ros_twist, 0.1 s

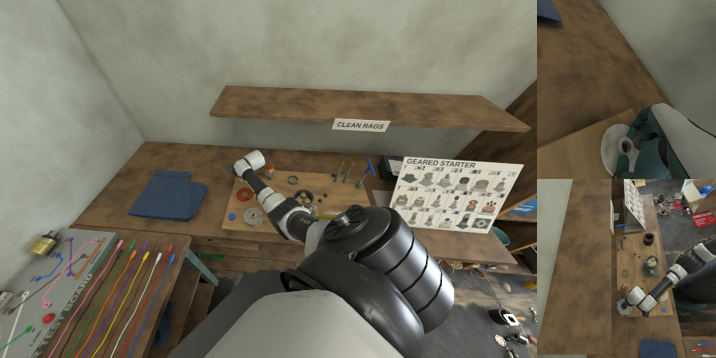R 586 -413 20, 0 0 -100, 96 -28 0, 14, tips 17 26 106, 18 65 108, 6 43 74, -10 40 66, -21 39 59. Base. Head -44 49. Camera 50 -59 724, 47 -46 -75, -69 -72 0

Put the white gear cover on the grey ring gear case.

twist: {linear: {x: 0.000, y: 0.000, z: 0.000}, angular: {x: 0.00, y: 0.00, z: 0.00}}
gripper: {position: 0.000}
thumb: {thumb_x: 0.000, thumb_y: 0.000, thumb_z: 0.000}
index: {index_x: 0.000, index_y: 0.000, index_z: 0.000}
middle: {middle_x: 0.000, middle_y: 0.000, middle_z: 0.000}
ring: {ring_x: 0.000, ring_y: 0.000, ring_z: 0.000}
little: {little_x: 0.000, little_y: 0.000, little_z: 0.000}
cmd_vel: {linear: {x: 0.000, y: 0.000}, angular: {z: 0.00}}
head: {pan: 0.00, tilt: 0.00}
